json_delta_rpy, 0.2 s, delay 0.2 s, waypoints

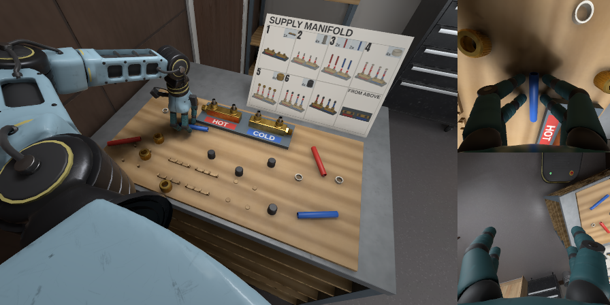R 447 -320 360, 0 0 -100, 0 100 0, 112, tips 19 -66 131, 19 66 131, -19 66 131, -19 -66 131. L 385 515 30, 0 0 -100, 86 51 0, 24, tips 19 20 131, 19 -20 132, -19 -20 131, -19 18 131. Base. Head 44 53. Camera 106 52 561, 44 42 -80, 69 -72 0

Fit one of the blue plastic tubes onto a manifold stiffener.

{"right": {"position": {"x": 0.2, "y": -0.3, "z": -0.1}, "thumb": {"thumb_x": 0.0, "thumb_y": 0.1, "thumb_z": 0.0}, "index": {"index_x": 0.0, "index_y": -0.1, "index_z": 0.0}, "middle": {"middle_x": 0.0, "middle_y": -0.1, "middle_z": 0.0}, "ring": {"ring_x": 0.0, "ring_y": 0.1, "ring_z": 0.0}}, "left": {"position": {"x": 0.0, "y": -0.4, "z": -2.2}, "rotation": {"roll": 0.1, "pitch": 0.0, "yaw": -0.4}, "grip": 0.15, "thumb": {"thumb_x": 0.0, "thumb_y": -5.0, "thumb_z": 0.0}, "index": {"index_x": 0.0, "index_y": 6.0, "index_z": -1.0}, "middle": {"middle_x": 0.0, "middle_y": 5.0, "middle_z": 0.0}, "ring": {"ring_x": 0.0, "ring_y": -2.4, "ring_z": 0.5}}, "base": {"forward": -0.1, "left": 0.0, "turn_left": 0.0}, "head": {"pan": -0.3, "tilt": -0.1}}
